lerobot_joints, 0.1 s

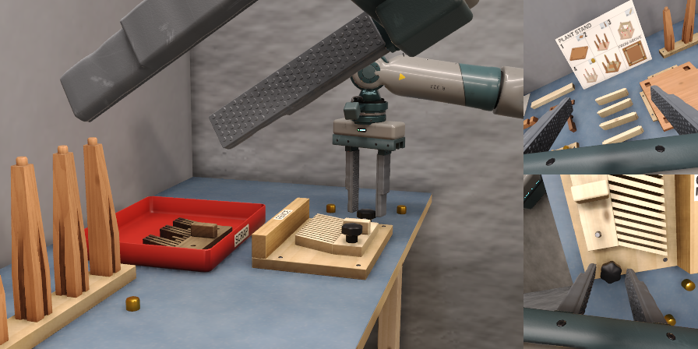R joints 90 45 -81 68 -94 99 -62, 718 -426 53, 0 -1 -100, 99 -10 0, 48. L joints 8 87 50 137 -98 101 35, 436 507 351, 81 20 -55, 8 -97 -24, 128. Torso joints 565. Base. Camera 185 825 397, 51 -83 -20, -85 -52 0
{"right_j1.pos": 90.1, "right_j2.pos": 45.2, "right_j3.pos": -81.0, "right_j4.pos": 67.6, "right_j5.pos": -93.6, "right_j6.pos": 98.6, "right_j7.pos": -61.9, "right_grip.pos": 38, "left_j1.pos": 8.3, "left_j2.pos": 87.4, "left_j3.pos": 49.7, "left_j4.pos": 136.8, "left_j5.pos": -98.2, "left_j6.pos": 100.9, "left_j7.pos": 34.7, "left_grip.pos": 100, "t1.pos": 565.1, "forward.pos": 0.0, "left.pos": 0.0, "turn_left.pos": 0.0}

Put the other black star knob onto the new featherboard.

{"right_j1.pos": 88.7, "right_j2.pos": 45.3, "right_j3.pos": -81.2, "right_j4.pos": 67.9, "right_j5.pos": -94.0, "right_j6.pos": 97.1, "right_j7.pos": -62.2, "right_grip.pos": 38, "left_j1.pos": 8.3, "left_j2.pos": 87.4, "left_j3.pos": 49.7, "left_j4.pos": 136.8, "left_j5.pos": -98.2, "left_j6.pos": 100.9, "left_j7.pos": 34.7, "left_grip.pos": 100, "t1.pos": 565.2, "forward.pos": -0.1, "left.pos": 0.0, "turn_left.pos": 0.0}
